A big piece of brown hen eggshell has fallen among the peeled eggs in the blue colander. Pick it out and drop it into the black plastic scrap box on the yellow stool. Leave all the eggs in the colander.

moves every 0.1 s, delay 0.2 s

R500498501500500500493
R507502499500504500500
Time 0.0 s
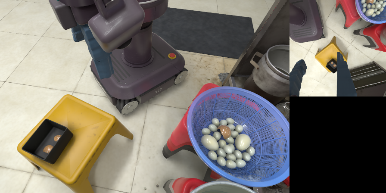C557 R476575319500600500558500418116e477440339

R519509496500509500484
R531515493501514499500
R539518491502517497487
R546519489504520492500
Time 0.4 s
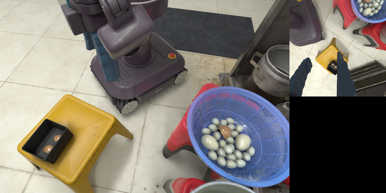C557 R481579318501600501550501413098e481442338

R550518490506521486486
R553517488504522482500
R554515488501522480486
R554513487497522481500
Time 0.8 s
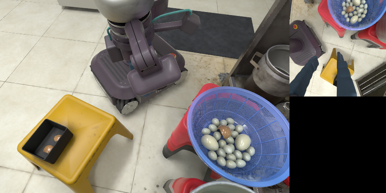C557 R502588314515599508522505402074e489453331

R554510487495522482500
R549507488493520485488e497524510
R542505490493518489500e503520514
R536502490493516492500e505517519
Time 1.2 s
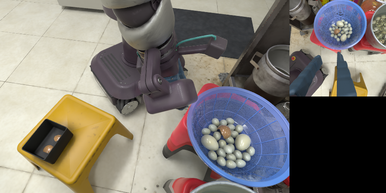C557 R525594308540592497489501401058e485464330

R536503491494515493500e511520521
R533506492495514494500e517522523
R531509493495514495500e524523524
R529510494496514497500e532521522
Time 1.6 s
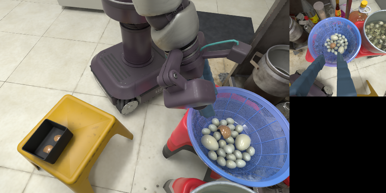C557 R541597304547586480466496406050e489472336

R526515495497514498500e537521518
R524519495497514497500e540525515
R521521495498513498500e543524514
R514522495499512498500e538525510
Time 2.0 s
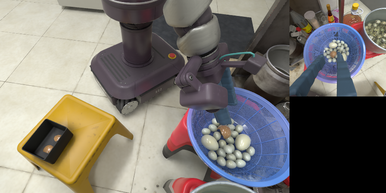C557 R553603300546582467447495415050e502481343

R509518496500510498500e528520506
R504509499e515511504
R502501501e506503504
Re503502502
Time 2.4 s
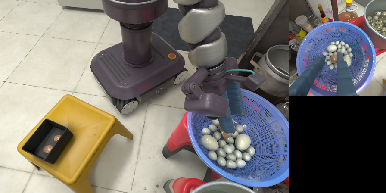C557 R558612298543581460435498424050e516491346

hold
hold
hold
R499497502
hold
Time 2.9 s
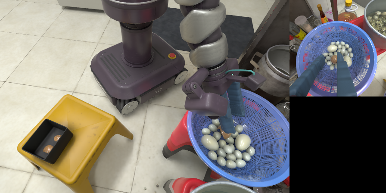C557 R559612298543581460435497424050e518492347

hold
hold
R501507496
R502515492e511515488
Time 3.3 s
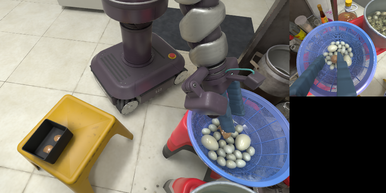C557 R558612299543581460435497424050e517491347

R501519493
R501517495
R500513497499501500500
R500512498
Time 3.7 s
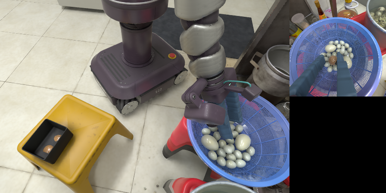C557 R560619296543581460435497424050e521497344

R501508499
R501505501499500500495
R502503503
R502502504
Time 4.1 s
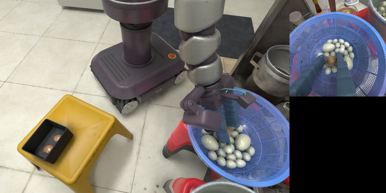C557 R560624295543581460435497424050e524503344

hold
R500500502
hold
R500499501
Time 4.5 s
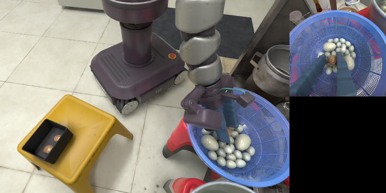C557 R561625296543581459435496424045e525504345

R500499501500500500489
hold
hold
hold
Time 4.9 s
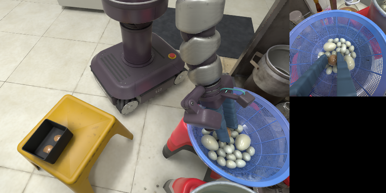C557 R561625296543581459435497424038e526504345

hold
hold
R500490500
R500479500499500498500
R501469500497501496500
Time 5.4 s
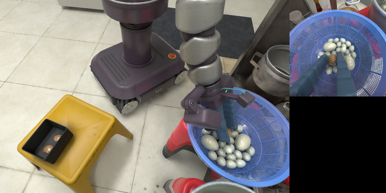C557 R561625296543581459435497424037e526504346

R502462499495501493500e473477500
R502460500494500492500e465478495
R503462500495499491500e464483493
R502475498e477490493
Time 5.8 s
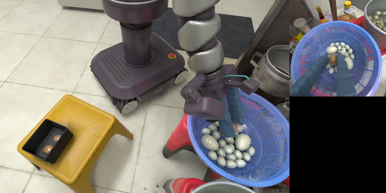C557 R560614297545577454433496426037e519496347

R500490499e490497494
Re497501496
hold
hold
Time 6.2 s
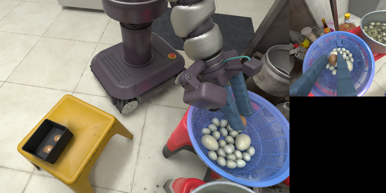C557 R561604297551571452433498426037e509491346

hold
R501497500
hold
hold
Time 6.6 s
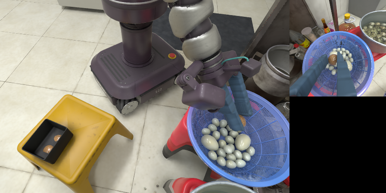C557 R560604297551571452433498426037e509491346

hold
R493486501499500499500e484492496
R485475501498500498500e465485494
R474471502498500496500e448487494
R464475501497501494500e437495499
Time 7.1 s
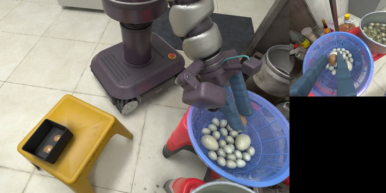C557 R559602296551571451432497427037e506489346

R457480499495504492500e436505500
R454488500494506492500e442512499
R450494500495509493500e448516500
R446500502496512494500e452518505
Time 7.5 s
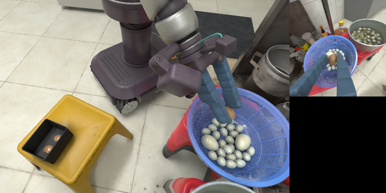C557 R544593297552565445428498430037e482487347

R445503502497514496500e457518511
R444504501498515498500e463515513
R442507500499516499500e467513514
R444509502500516500500e470512518
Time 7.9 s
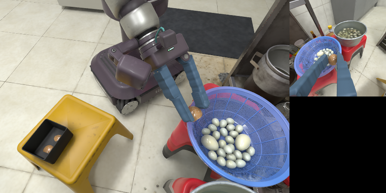C557 R522593297546558432417500444037e461493349

R444509501500517500500e474513518
R445509501500517500500e480511513
R444510501500517500500e483510510
R443511501500517501500
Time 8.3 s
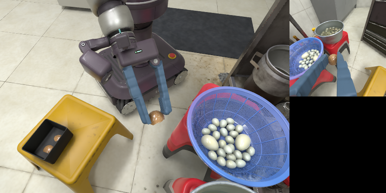C557 R497597297529557423406500465037e447499356

R445512502501517501500
R445512503501517501500e493507504
R445512504502516501500e493505499
R446513503503515501500
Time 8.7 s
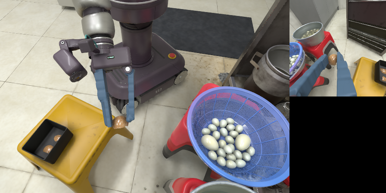C557 R472602297510557419401501489037e440503361

R446513502504514501500
R446513502504513501500
R446515504505511500500
R447517504505509500500
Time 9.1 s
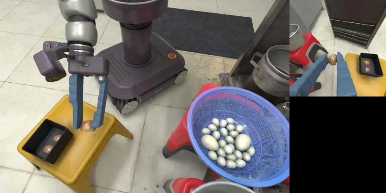C557 R448608298493560420400501510037e436505361

R448518503505507500500
R449520505505506500500
R452520504
R458522502502502502500
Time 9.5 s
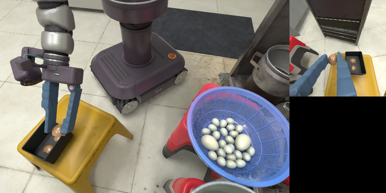C557 R425616299485564425402502521037e430507360

R467523503502502502500
R477518502
R488513502
hold
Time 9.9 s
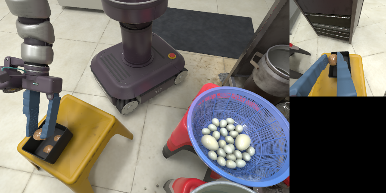C557 R407626300483566427403501524037e425515358

hold
R501498500
hold
hold
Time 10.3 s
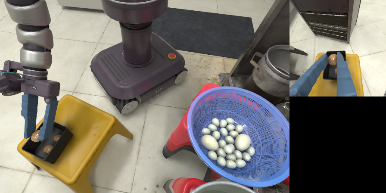C557 R404630300481567428403500525037e426519358

R496506498
R492515497
R493517499
R497514500
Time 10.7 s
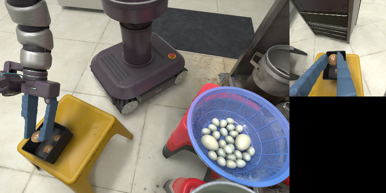C557 R403631299482567428403500525037e426520357

R498509500e500512499
R499506501500501500515e499509500
R500503502500500500508
hold
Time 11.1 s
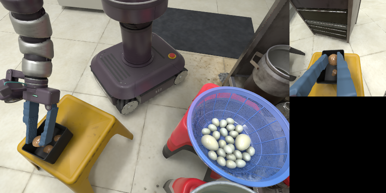C557 R401638298481567428403500525037e427527356

hold
R501498501
hold
hold
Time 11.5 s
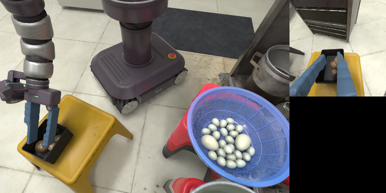C557 R401639298481567428403500525045e427529356

hold
R500486501
R501473502
R501463502
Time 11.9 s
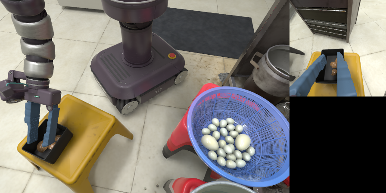C557 R401639299481567428403500525045e427528356

R500455501500499499540
R502453502500499499540
R501453500499499499540
R502460499499499499540
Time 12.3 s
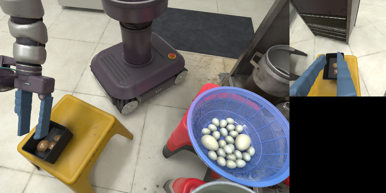C557 R402623300481567428403499526049e423513359

R500467499499499499540
R501481500e486486511
R500492500e490496503
hold
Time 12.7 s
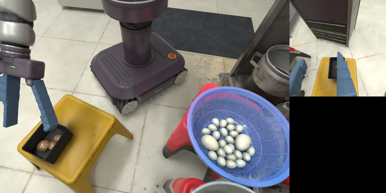C557 R402608301480567428403500526116e417498367

hold
R500498501500499500500
hold
hold
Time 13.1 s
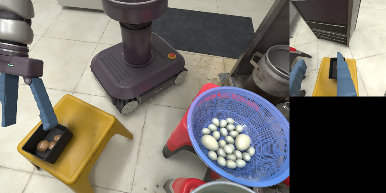C557 R402608301481567428403500525116e415496368

hold
hold
hold
hold
